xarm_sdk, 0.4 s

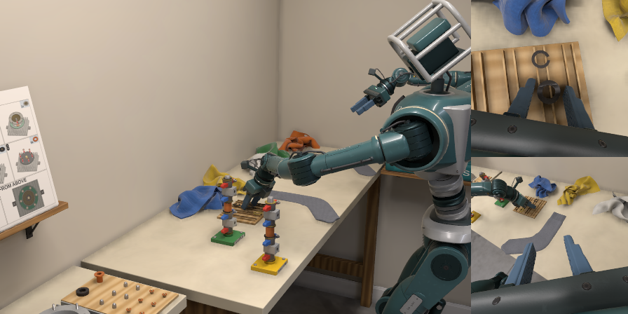R 358 -331 1147, 63 53 -57, 64 -76 -1, 43. L 633 48 845, 48 -17 -86, -31 -95 1, 42. Base. Camera -209 1794 1605, 44 -85 -29, -89 -46 0
right.set_servo_cartesian([358.0, -330.9, 1146.7, -179.4, -55.2, 39.6])
right.set_gripper_position(332)
left.set_servo_cartesian([632.5, 47.7, 845.3, 179.2, -30.5, -17.6])
left.set_gripper_position(328)
base.move(0.0, 0.0, 0.0)

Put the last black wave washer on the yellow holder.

right.set_servo_cartesian([358.1, -330.9, 1146.7, -179.4, -55.2, 39.6])
left.set_servo_cartesian([632.6, 47.2, 846.3, 179.3, -30.5, -17.6])
left.set_gripper_position(232)
base.move(0.1, 0.0, 0.0)
